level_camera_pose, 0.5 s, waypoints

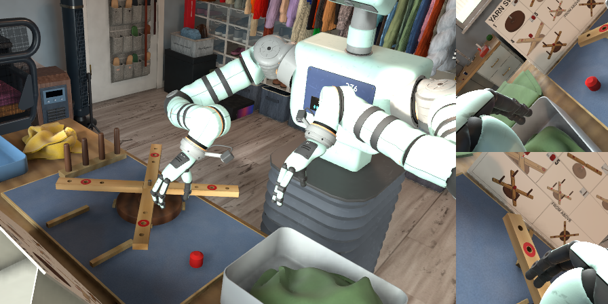R -73 574 834, 0 100 1, -81 1 -58, 50, tips 13 8 105, 18 70 106, 3 71 105. L 177 474 754, 0 100 0, 67 0 74, 81, tips 13 10 103, 18 -89 104, 3 -90 105. Base. Camera 678, 4 46 89, 100 -9 0
R482644458500600501419501442050t500500500i500500500m500500500 L544619438500600500567500574081t500500500i500500500m500500500 B500500500

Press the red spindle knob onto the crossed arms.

R498653431500600501454500411051
